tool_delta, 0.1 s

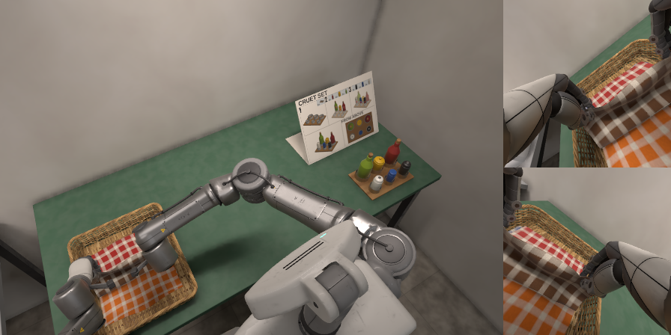R -350 1059 504, -7 99 14, -49 -16 86, 0, tips 18 46 133, 25 62 136, 7 61 135, -11 56 131. L -525 1058 405, -7 99 14, 46 16 -88, 0, tips 18 -46 133, 26 -60 136, 7 -59 135, -11 -54 132. Base. Camera 1165, -1 78 63, 100 1 0

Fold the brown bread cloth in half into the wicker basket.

R501490504499501500500t501511496i498490496m500496498r500500500 L500510504501499499500t501487495i498510496m500504498r500500500
